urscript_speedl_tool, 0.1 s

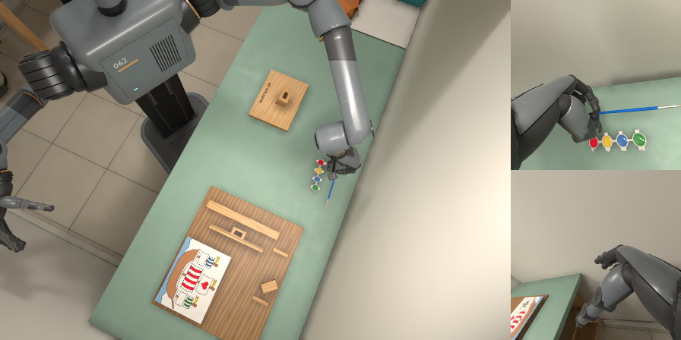R -575 743 42, 74 49 -46, -53 1 -85, 96, tips 17 -13 122, 29 106 124, 6 107 125, -18 107 121. L 270 845 225, -16 98 -11, -98 -17 -9, 0, tips 17 -38 107, 24 -50 109, 6 -44 69, -13 -41 61. Camera 1654, 1 97 26, 100 -1 0

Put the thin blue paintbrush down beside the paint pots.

speedl(in_tool([0.000, 0.000, -0.001, 0.00, 0.00, 0.00]), a=5) # right
rq_move(0) # right
set_thumb([0.000, 0.000, 0.000]) # right
set_index([0.000, 0.000, 0.000]) # right
set_middle([0.000, 0.000, 0.000]) # right
set_ring([0.000, 0.000, 0.000]) # right
speedl(in_tool([-0.156, -0.107, 0.017, 0.34, -0.09, 0.28]), a=5) # left
rq_move(254) # left
set_thumb([0.000, 0.000, 0.000]) # left
set_index([0.000, 0.000, 0.000]) # left
set_middle([0.000, 0.000, 0.000]) # left
set_ring([0.000, 0.000, 0.000]) # left
